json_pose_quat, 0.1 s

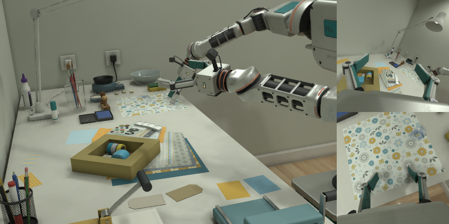R 546 -732 18, 51 -10 -86, -19 -98 0, 100. L 716 -49 305, 56 -83 1, -82 -55 18, 144. Camera 1069 1206 605, -24 -92 -31, -96 27 -6
{"right": {"position": [0.546, -0.732, 0.018], "rotation": [0.026, 0.959, -0.092, 0.266], "gripper": 0.100}, "left": {"position": [0.716, -0.049, 0.305], "rotation": [0.389, 0.647, -0.273, 0.596], "gripper": 0.144}}

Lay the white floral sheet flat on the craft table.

{"right": {"position": [0.546, -0.732, 0.016], "rotation": [0.025, 0.960, -0.092, 0.265]}, "left": {"position": [0.761, -0.013, 0.250], "rotation": [0.286, 0.718, -0.268, 0.575]}}
